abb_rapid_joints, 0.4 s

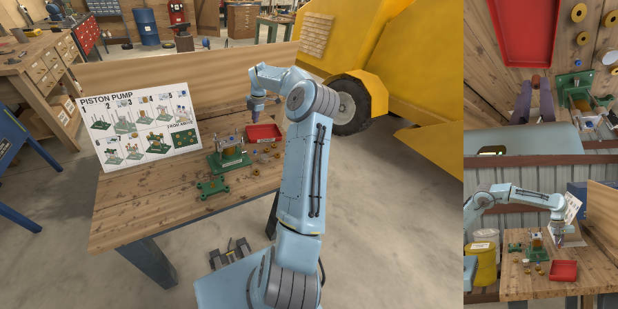R joints 39 44 36 67 -52 91 -122, 632 -219 125, 0 0 -100, -100 0 0, 14. Torso joints 381. Base. Camera 17 153 574, 67 -28 -69, -38 -92 0
MoveAbsJ [39.1,44.3,36.3,67.2,-52.2,90.8,-121.7], vmax, fine, tool0;
g_MoveTo 14.4;
Set_torso [381.2];
Set_base [0.0,0.0,0.0];

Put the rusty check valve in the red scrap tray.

MoveAbsJ [38.9,48.8,34.8,63.3,-53.0,89.4,-123.4], vmax, fine, tool0;
g_MoveTo 7.7;
Set_base [0.2,0.0,0.0];
